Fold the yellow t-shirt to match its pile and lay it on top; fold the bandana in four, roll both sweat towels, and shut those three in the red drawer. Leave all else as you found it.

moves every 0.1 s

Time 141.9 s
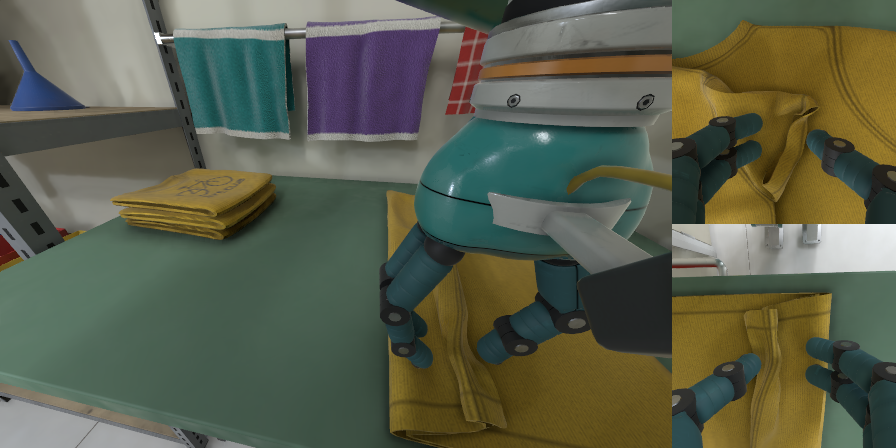C531 R524540277500600500401500516033t500474646i512525646m488524646e596463270 L556538339506591540587515453034t500526646i512476647m488475647e484474286 E510530

R500490504 L501488497500499500500
R500489504 L501488498
R500489504 L501488498
R500489504 L501488498
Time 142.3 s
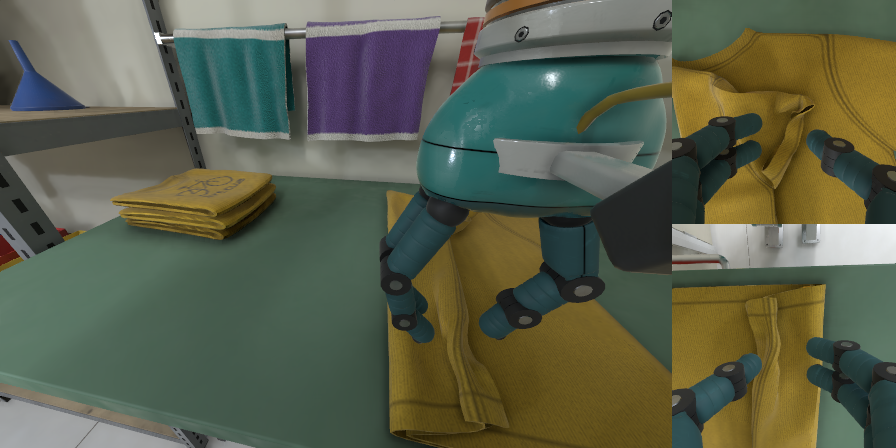C531 R524535279500600500401500516033t500474645i512525647m488525646e596460270 L556532338506591540587515453033t500526646i512476647m488475646e484471287 E510530

R500490504 L500488498500499500500
R499490503 L500488498
R499490503 L500488498
R499490504 L500489498500500499500
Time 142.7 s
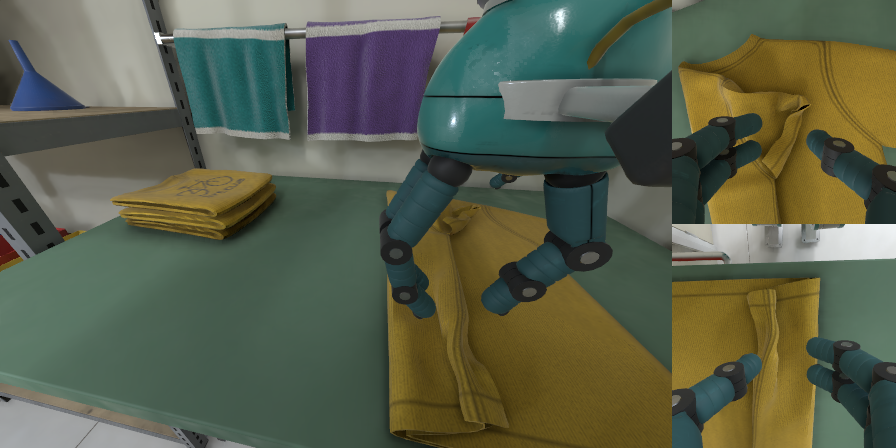C531 R524531281500600500401500516034t500474645i512525647m488525646e596457270 L556527337506591541588515454033t500526646i512476647m488475646e484468287 E510530

R499494503 L500493499
R500498501
hold
hold
hold
